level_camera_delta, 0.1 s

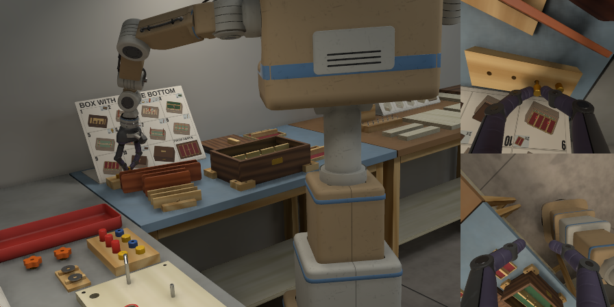R 502 308 1687, 0 100 0, -13 0 -99, 34, tips 0 -25 146, 0 25 147. L -373 503 1714, -16 98 14, -68 0 -73, 7, tips 0 12 145, 0 -11 146. Base. Camera 1381, -2 27 96, 100 7 0

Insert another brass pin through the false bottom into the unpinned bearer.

R500500500500500500501t500499501i500501500 L502472500500501499493t500486494i500522489 B500500500
